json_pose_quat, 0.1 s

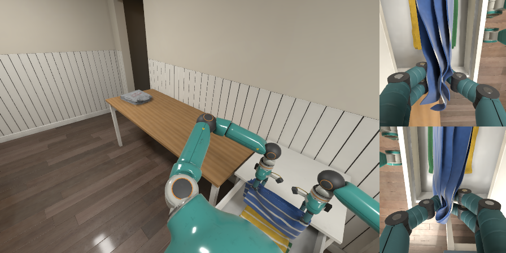R 414 -105 1009, 0 -1 -100, 100 9 0, 0, tips 0 -7 143, 12 10 145, -12 10 146. L 416 98 1011, 0 -1 -100, -100 8 0, 0, tips 0 8 145, 12 -8 146, -12 -9 145. Base. Camera -206 -2 1666, 62 58 -52, 70 -71 5
{"right": {"position": [0.414, -0.105, 1.009], "rotation": [0.004, 0.676, 0.737, -0.002], "gripper": 0.000, "thumb": [0.000, -0.007, 0.143], "index": [0.012, 0.010, 0.145], "middle": [-0.012, 0.010, 0.146]}, "left": {"position": [0.416, 0.098, 1.011], "rotation": [0.005, 0.677, -0.736, 0.003], "gripper": 0.000, "thumb": [0.000, 0.008, 0.145], "index": [0.012, -0.008, 0.146], "middle": [-0.012, -0.009, 0.145]}, "base": [0.000, 0.000, 0.000]}

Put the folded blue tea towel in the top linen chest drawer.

{"right": {"position": [0.413, -0.106, 1.006], "thumb": [0.000, 0.002, 0.138], "index": [0.012, 0.001, 0.142], "middle": [-0.012, 0.000, 0.142]}, "left": {"position": [0.415, 0.097, 1.008], "thumb": [0.000, -0.004, 0.138], "index": [0.012, 0.003, 0.142], "middle": [-0.012, -0.002, 0.142]}}
